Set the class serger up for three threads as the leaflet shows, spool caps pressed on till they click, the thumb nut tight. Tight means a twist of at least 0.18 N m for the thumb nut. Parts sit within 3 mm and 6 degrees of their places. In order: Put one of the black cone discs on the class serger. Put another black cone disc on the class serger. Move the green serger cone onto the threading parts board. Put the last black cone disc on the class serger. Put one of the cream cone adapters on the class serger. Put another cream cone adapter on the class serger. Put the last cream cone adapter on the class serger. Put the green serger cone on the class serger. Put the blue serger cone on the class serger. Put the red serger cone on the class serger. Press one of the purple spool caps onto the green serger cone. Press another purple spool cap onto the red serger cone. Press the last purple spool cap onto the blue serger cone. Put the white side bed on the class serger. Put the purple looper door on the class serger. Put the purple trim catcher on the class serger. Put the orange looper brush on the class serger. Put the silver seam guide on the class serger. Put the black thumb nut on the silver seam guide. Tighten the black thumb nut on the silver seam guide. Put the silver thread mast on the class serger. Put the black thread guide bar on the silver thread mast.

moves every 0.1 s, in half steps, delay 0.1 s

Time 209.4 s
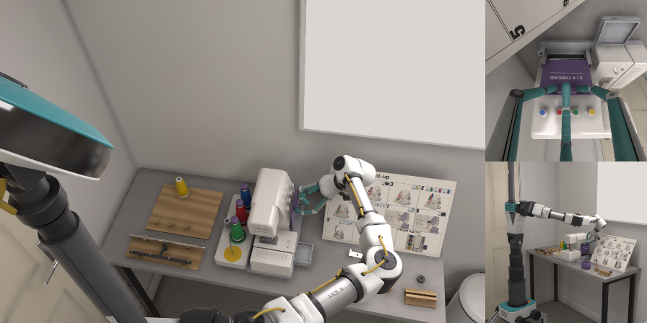C550 R515840480431571515447464423047t500471702i525517703m527485666e559770378

R497542497
R500532497
R497524497
hold
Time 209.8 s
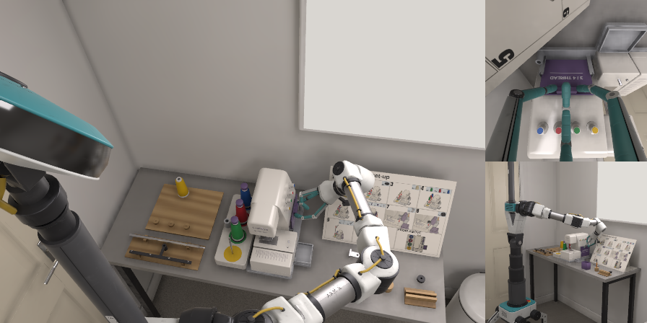C550 R515847480431571515447464423047t500471702i525517703m527485666e557773380

hold
hold
hold
Rt500489500i512507500
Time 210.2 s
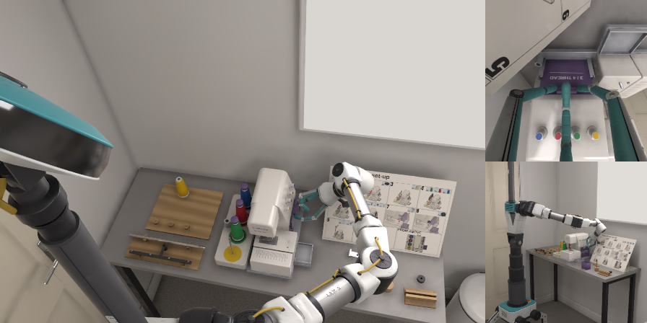C550 R515849480431571515447464423047t500471702i525517703m527485666e557773380

hold
Rt500489499i512508500
R498498499t500492498i505502498
Rt500496498i500498498
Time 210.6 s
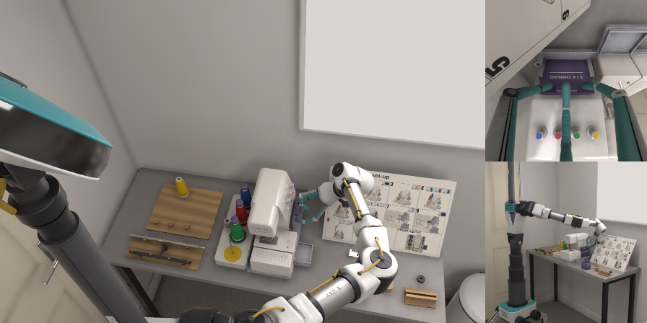C550 R515848480431571515447464423064t500459702i537524703m527485666e557773380

Rt500500499i498496498
Rt500503499
Ri499498499
hold
Rt500501500
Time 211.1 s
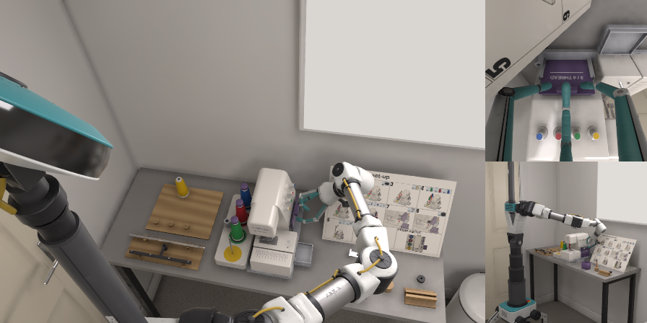C550 R515849480431571515447464423061t500460700i535520700m527485666e556774380

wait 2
R498482496
R498468496
R497458497
R497462497
R496474499
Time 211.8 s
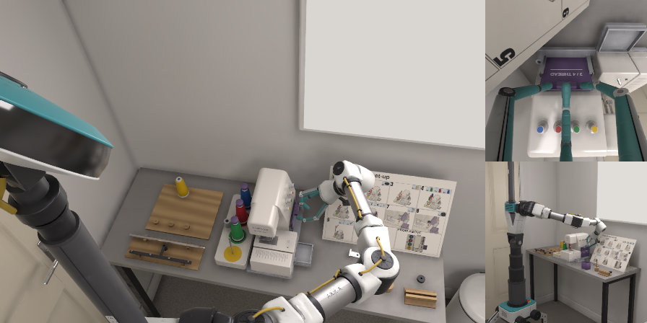C550 R515845480431571515446464423061t500460700i535520700m527485666e557772379

R498484499
hold
hold
hold
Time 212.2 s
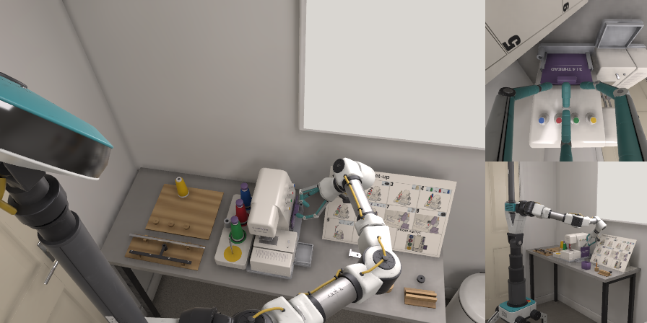C550 R515842480431571515447464423061t500460700i535520700m527485666e558771379

hold
R499490479t500501500i499500500m443533534
R504482457500500497500t500496500i504502500
R511480419495502493500t500490500i509505500m443533521e545474428
R517486390490508487500t500485500i513508500m468519503e556462406
